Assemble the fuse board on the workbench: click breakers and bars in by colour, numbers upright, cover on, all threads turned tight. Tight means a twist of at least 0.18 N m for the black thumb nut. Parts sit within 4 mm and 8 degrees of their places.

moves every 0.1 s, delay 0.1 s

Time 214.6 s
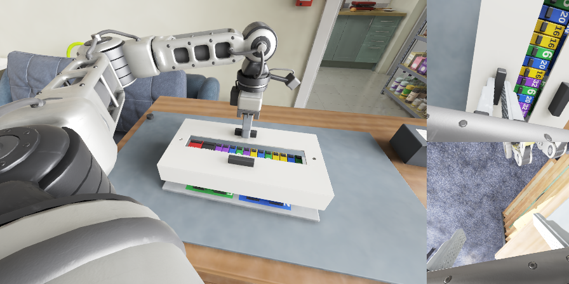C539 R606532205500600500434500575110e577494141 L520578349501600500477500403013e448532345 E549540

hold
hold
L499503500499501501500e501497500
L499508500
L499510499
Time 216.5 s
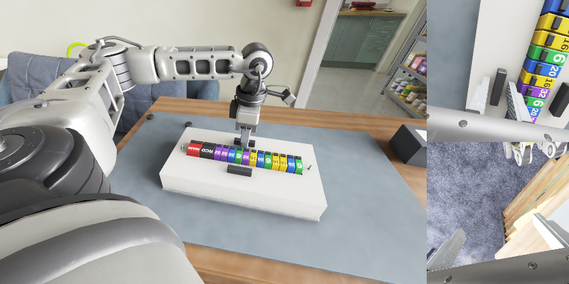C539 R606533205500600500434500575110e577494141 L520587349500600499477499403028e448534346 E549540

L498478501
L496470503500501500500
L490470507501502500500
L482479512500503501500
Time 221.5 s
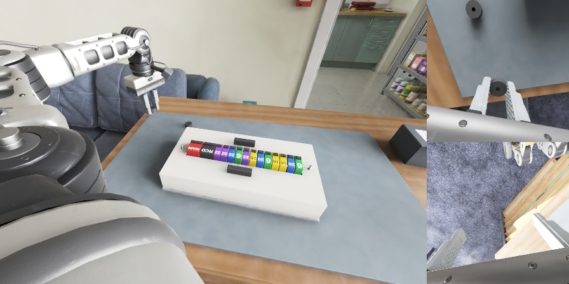C539 R606533205500600500434500575110e577494141 L447585390499600502447501415025e412533327 E549540

L527491461499482499500
L527496460499482499500
L527498460499482499500e494502495
L527498460499481500500e497503497
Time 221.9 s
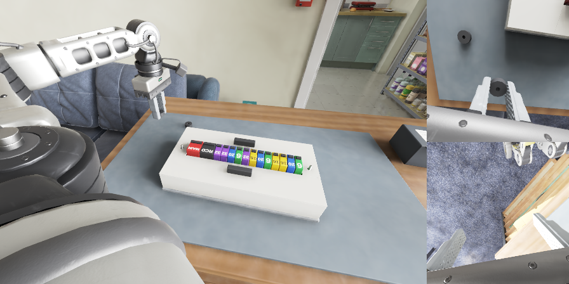C539 R606533205500600500434500575110e577494141 L459580374499600501471501404025e408531322 E549540

L526497461499481500500e499502499
L526498462500482500500
L525498463500483499500
L521499468499485499500
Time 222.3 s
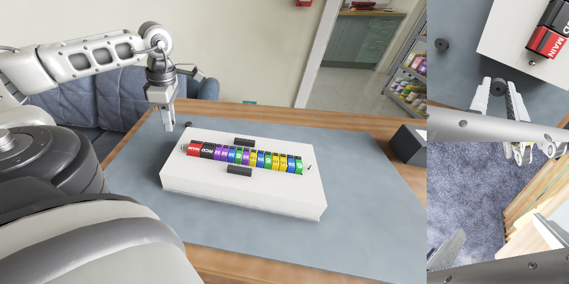C539 R606533205500600500434500575110e577494141 L470579357499600501498501400025e408532322 E549540

L517502475499488500500
L511506484500492500500
L506508492500496500500
L502506497
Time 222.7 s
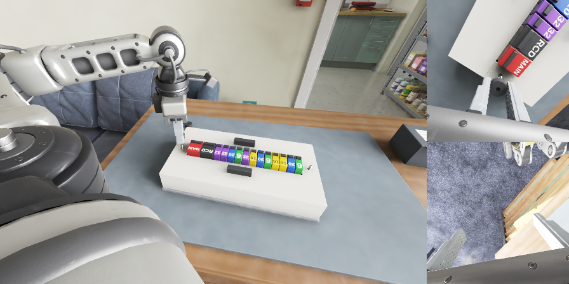C539 R606533205500600500434500575110e577494141 L477579347499600501515501401025e409532323 E549540

hold
hold
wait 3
L499501501
hold
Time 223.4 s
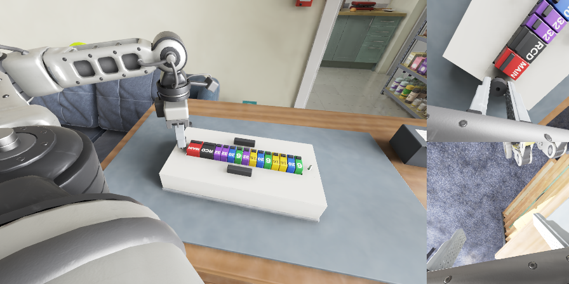C539 R606533205500600500434500575110e577494141 L478581345499600501517501401025e409532324 E549540

L500500501
hold
hold
L500503499500500499500
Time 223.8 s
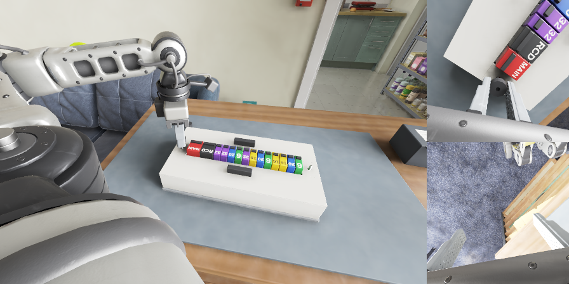C539 R606533205500600500434500575110e577494141 L477581346499600501517501401025e409532324 E549540

L500506499499500499500
L500506500
L500504502
L499502501
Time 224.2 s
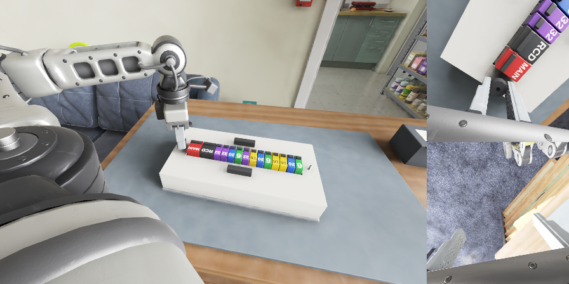C539 R606533205500600500434500575110e577494141 L477583345500600500517500401025e409532323 E549540

L498501499
L498501498
L500501497
L502501497
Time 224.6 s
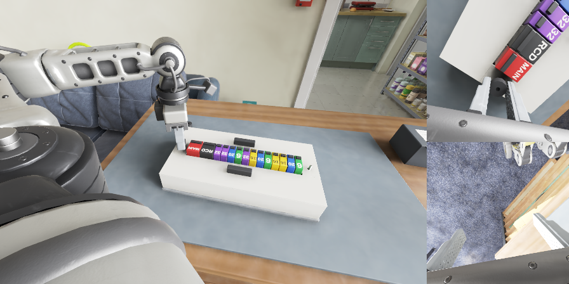C539 R606533205500600500434500575110e577494141 L477584345500600500517500401025e408532323 E549540

L503501498
L503500500
L503501501
L501502501500500499500
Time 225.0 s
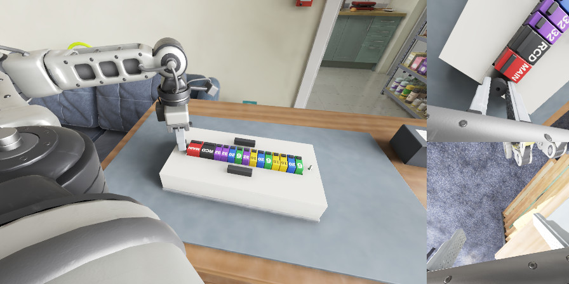C540 R606533205500600500434500575110e577494141 L478584345499600500517500401025e409532323 E549540

L500504500
L500505500
L500504500500503500500
L501502500500522500500
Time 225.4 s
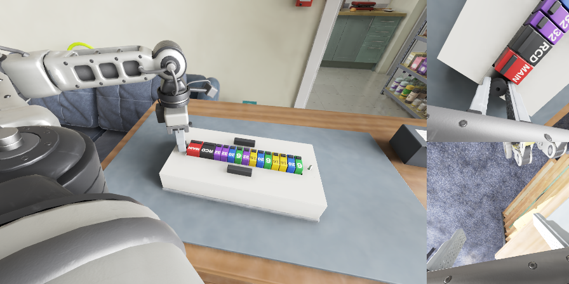C539 R606533205500600500434500575110e577494141 L477585345500600500517500401025e409532323 E549540

L501502500500543500500
L501502500500553499500
L501502500500551499500
L501502499500533500500
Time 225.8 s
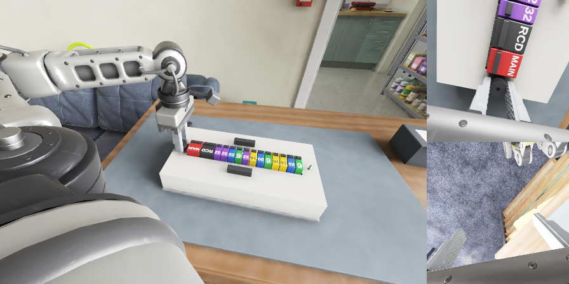C539 R606533205500600500434500575110e577494141 L477585345500600500467500406025e409532323 E549540

hold
hold
hold
L501502499500501499510
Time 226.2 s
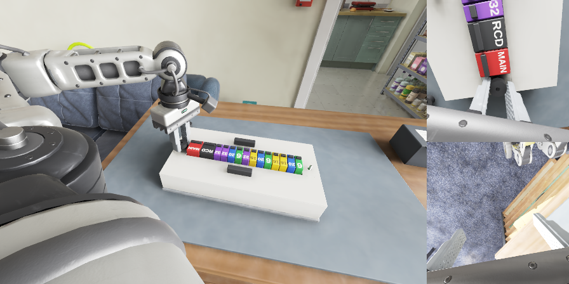C539 R606533205500600500434500575110e577494141 L477585345500600500442500419025e409531323 E549540

L501502499500501499505
L500501500500500500500
hold
L500500501500488500500e499504501
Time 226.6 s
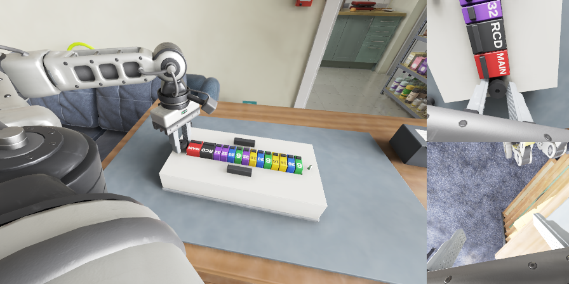C539 R606533205500600500434500575110e577494141 L478586345501600500441500419030e409531323 E549540

L500500500500467500500
L497500499500463500500
L492500497500479500500
L496500496
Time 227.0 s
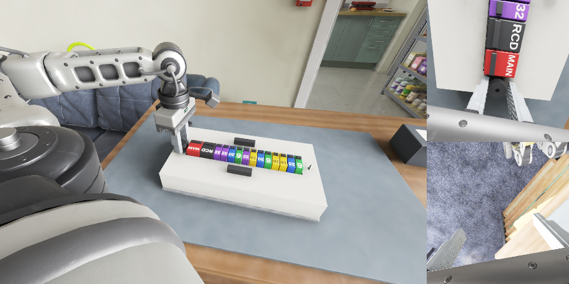C539 R606532205500600500434500575110e577494141 L477586345500600500473500404030e408532323 E549540

L508500494
L513500496
L511500502
L500500508
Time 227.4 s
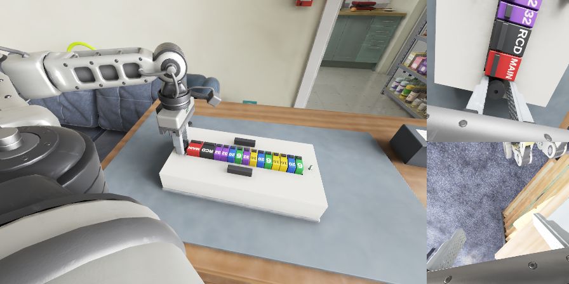C540 R606532205500600500434500575110e577494140 L479586344501600500478501402030e409532323 E549540

L488500509
L484500504
L489500497
L500500492
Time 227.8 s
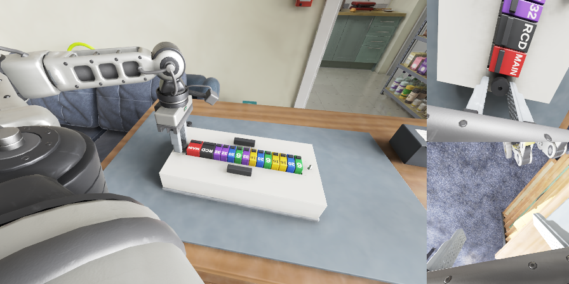C539 R606533205500600500434500575110e577494141 L476586346501600500478500402030e408532322 E549540

L512500491
L516500496
L512500502
L501500507
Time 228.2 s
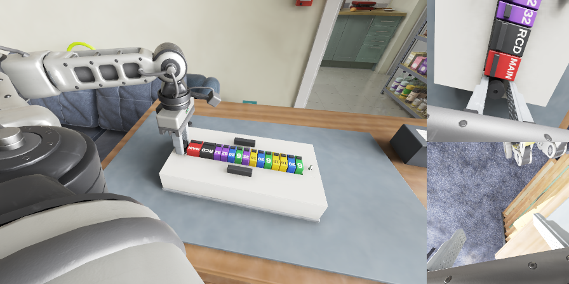C540 R606532205500600500434500575110e577494140 L479586344500600500478501402030e409532323 E549540

L488500508
L483500504
L489500497
L500500492
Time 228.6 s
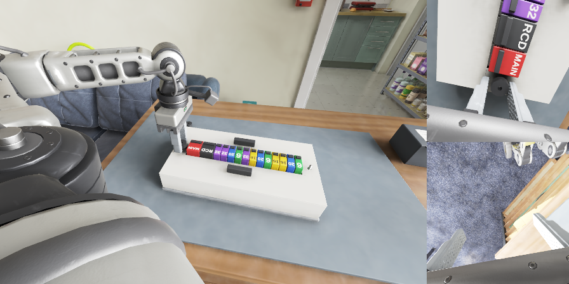C539 R606533205500600500434500575110e577494141 L476586346501600500478500402030e408531322 E549540

L512499492
L516499496
L512499502
L501499507
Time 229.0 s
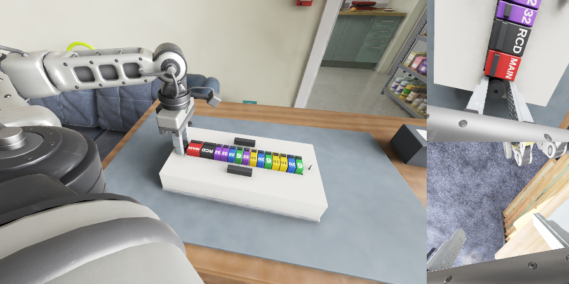C540 R606532205500600500434500575110e577494140 L478586344501600500478500402030e409532323 E549540

L488500508
L484500504
L488500497e491500490
L500500491e498503498
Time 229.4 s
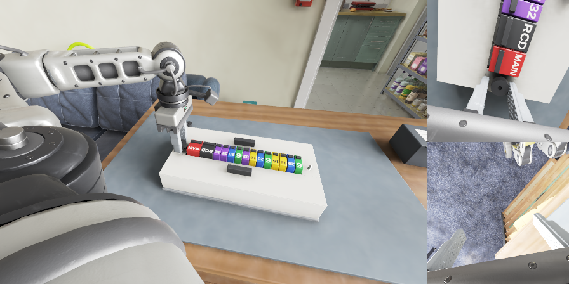C539 R606533205500600500434500575110e577494141 L476586346501600500478500403030e408531322 E549540

L512500492
L517500496
L512500502
L501500507
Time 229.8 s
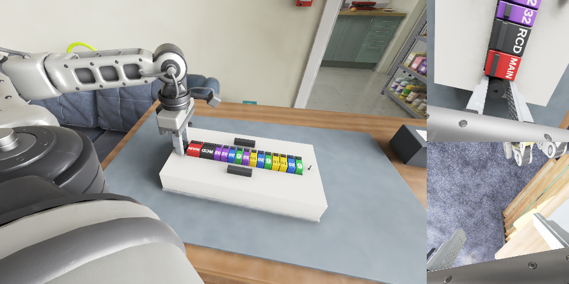C540 R606533205500600500434500575110e577494140 L479586344500600501478501403030e409532323 E549540

L488500508
L483500504
L488500497
L500500492
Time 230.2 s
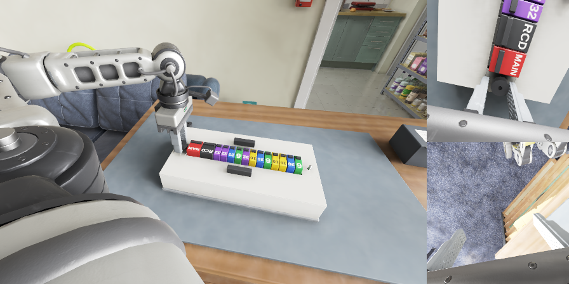C539 R606533205500600500434500575110e577494141 L476586346501600500478500403030e408532322 E549540

L512500492
L516500495
L512500502
L500500508
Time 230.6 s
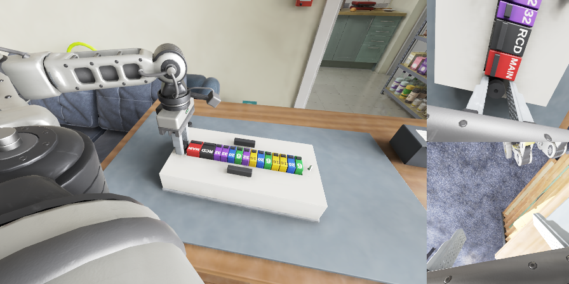C540 R606533205500600500434500575110e577494140 L479586344501600500478501403030e409532323 E549540

L488500509
L484500504
L489500497
L500500492
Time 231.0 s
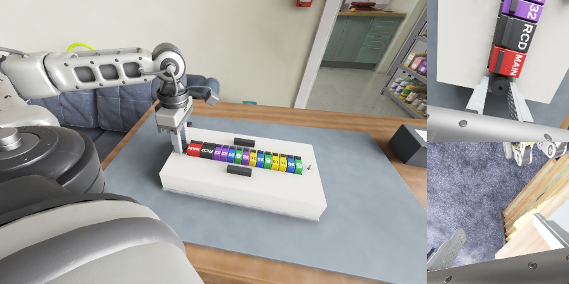C539 R606533205500600500434500575110e577494141 L477586346501600499478500403031e408532322 E549540

L512499491
L516499496
L512499502
L500499507
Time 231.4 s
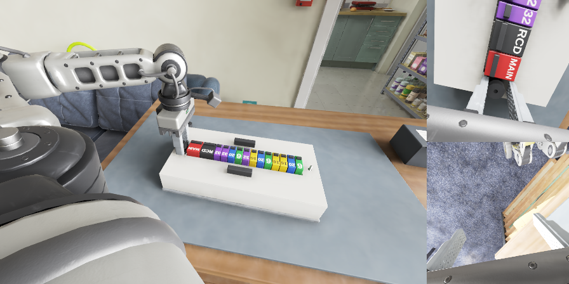C540 R606533205500600500434500575110e577494140 L479586344500600500478500403030e409532323 E549540

L487500508
L483501504
L489500497
L500500492
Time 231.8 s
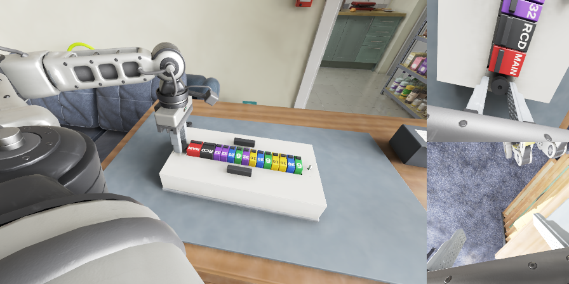C539 R606533205500600500434500575110e577494141 L476586346501600500478500403030e408532322 E549540

L513500492
L517500496
L512500502
L500500507
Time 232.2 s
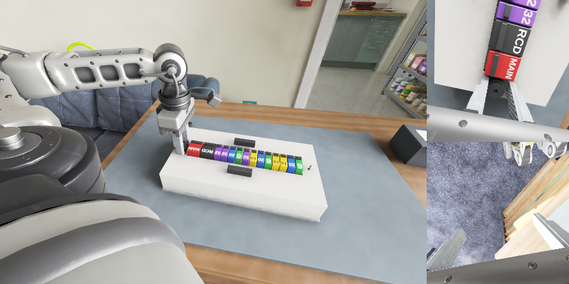C540 R606533205500600500434500575110e577494140 L479586344500600500478501403030e409532324 E549540

L488500508
L484500504
L488500497e491502490
L499500492
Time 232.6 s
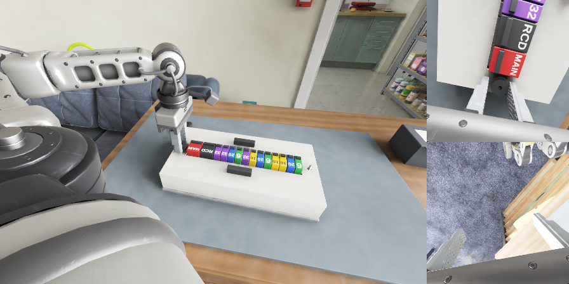C539 R606533205500600500434500575110e577494141 L476586346501600500478500403030e408531322 E549540

L512500492
L517499495
L512499503
L500499507
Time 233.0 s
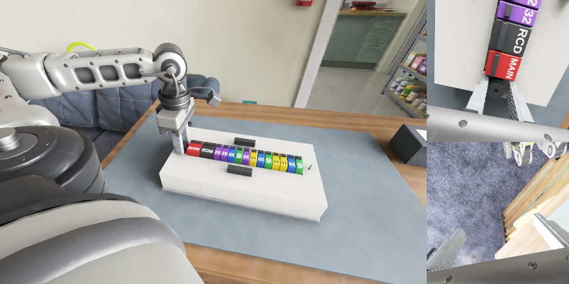C540 R606532205500600500434500575110e577494140 L478586344501600501478501402031e409532323 E549540

L487500508
L484500504
L489500497
L500500492
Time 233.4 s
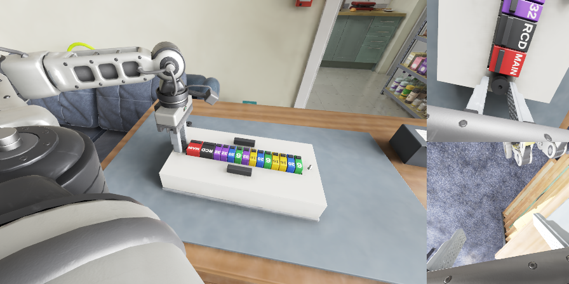C539 R606533205500600500434500575110e577494141 L476586346501600499478500403030e408532322 E549540

L512500492
L516500496
L512500502
L501500508
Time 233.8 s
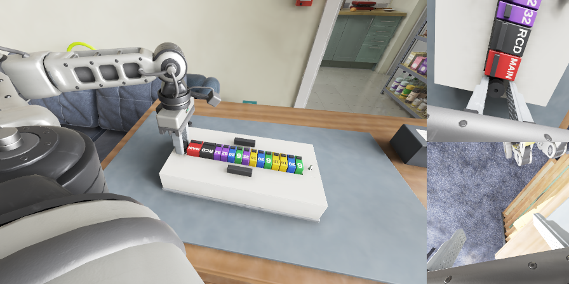C540 R606532205500600500434500575110e577494140 L479586344500600500478500403030e409532323 E549540

L488500508
L486500505
L497500499
L504500497
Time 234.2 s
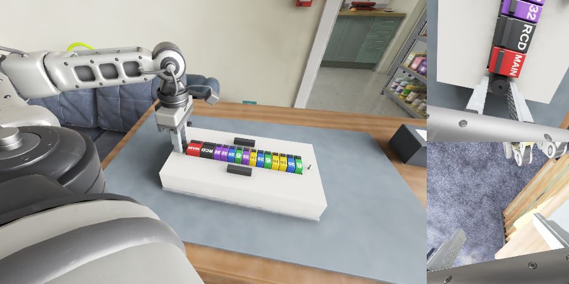C539 R606533205500600500434500575110e577494141 L477586346500600499478499403031e408532323 E549540

L504500497
hold
hold
hold
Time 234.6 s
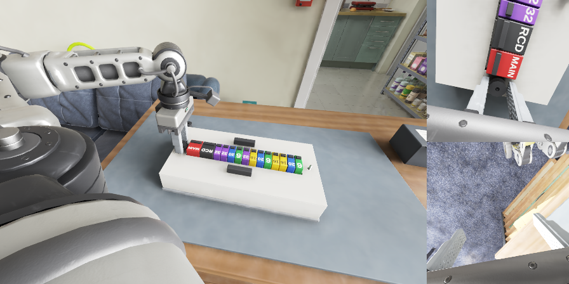C539 R606533205500600500434500575110e577494141 L478586345501600500477500403030e409532323 E549540

L495500499
L491500497500501501500
L501500495
L512500494
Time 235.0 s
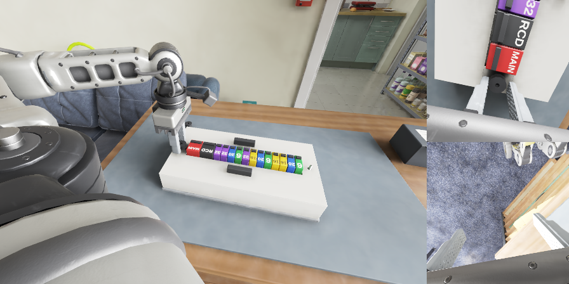C540 R606532205500600500434500575110e577494140 L476586345500600501477501403031e407531321 E549540

L514500499
L507500506499500500500
L495500508
L485500507
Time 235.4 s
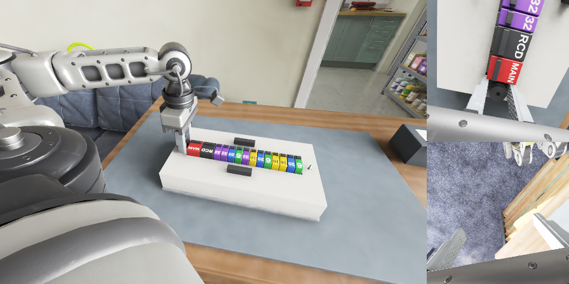C539 R606533205500600500434500575110e577494141 L479586346499600499477499403031e411532325 E549540

L486500501
L493500495
L506500491
L515500494
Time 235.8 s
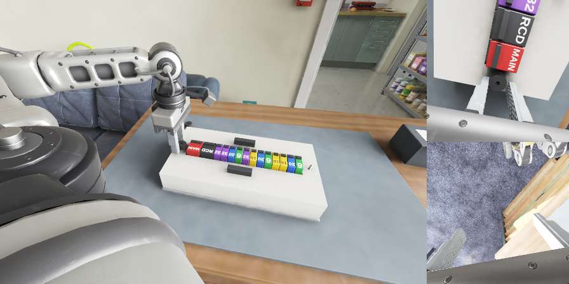C540 R606532205500600500434500575110e577494141 L475586345500600500478500403030e407531321 E549540

L516500499
L509500505
L495500509
L485500506
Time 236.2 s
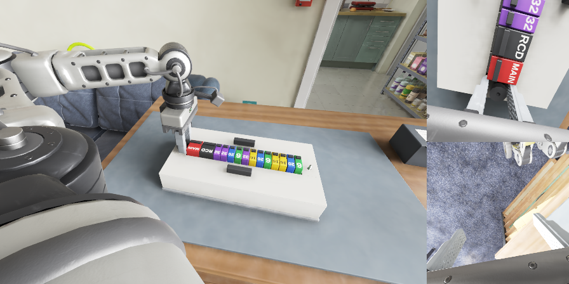C539 R606533205500600500434500575110e577494141 L480586346500600499477499403031e411532325 E549540

L483500501
L491500495
L506500491
L516500494
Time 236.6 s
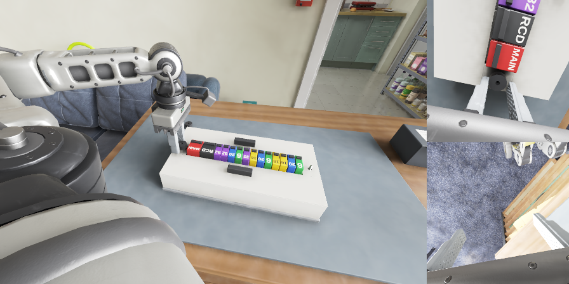C540 R606532205500600500434500575110e577494140 L475586345500600500478500403031e407531321 E549540

L516500499
L509500505
L494499509
L484500506
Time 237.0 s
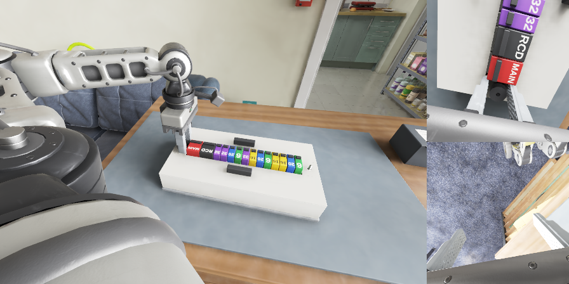C539 R606533205500600500434500575110e577494141 L480586346500600499477499403031e411532325 E549540

L484500501e489501489
L491500495
L506500492
L515500494
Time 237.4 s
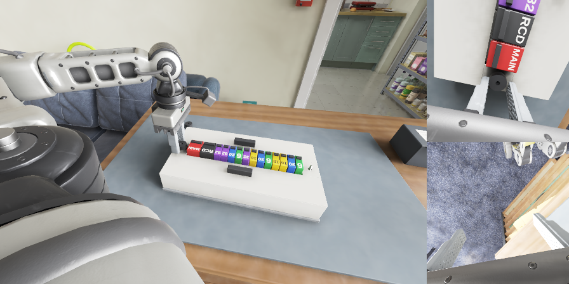C540 R606533205500600500434500575110e577494140 L475586345500600500477500403030e407532321 E549540

L516500499
L509500505
L494500509
L485500507
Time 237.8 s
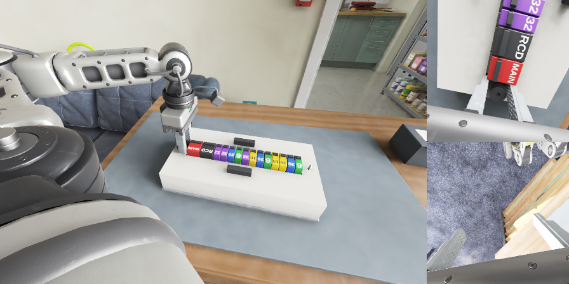C539 R606533205500600500434500575110e577494141 L480586346500600499477499403031e411533325 E549540

L489500503
L500500498501496500500
L504500497501477500500
L503500498500460501500
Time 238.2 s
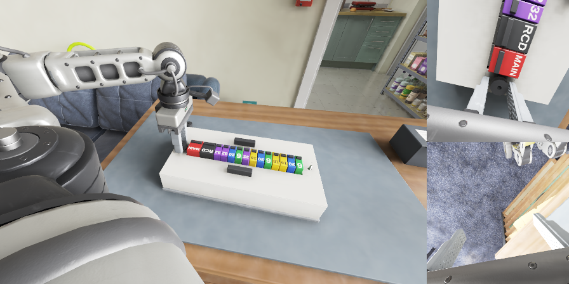C540 R606533205500600500434500575110e577494140 L477586345500600500483500401030e409532323 E549540

L500500499500469500500
L499500500500488500500
hold
L500500500500500500483
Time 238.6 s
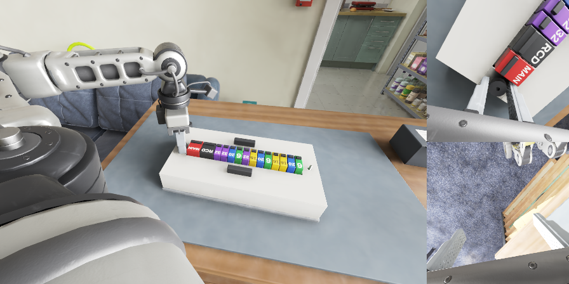C539 R606533205500600500434500575110e577494141 L477586345500600500518500402030e409532323 E549540

hold
hold
hold
L500500500500503500500
L500500500500516500500
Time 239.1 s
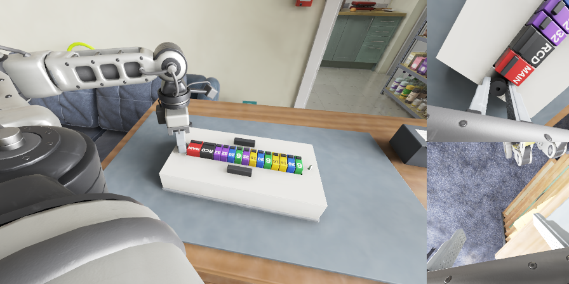C539 R606533205500600500434500575110e577494141 L477586345500600500518500402026e409532323 E549540

L500500500500530500500
L500500500500537500500
L500500500500538500500
L500500500500538500500
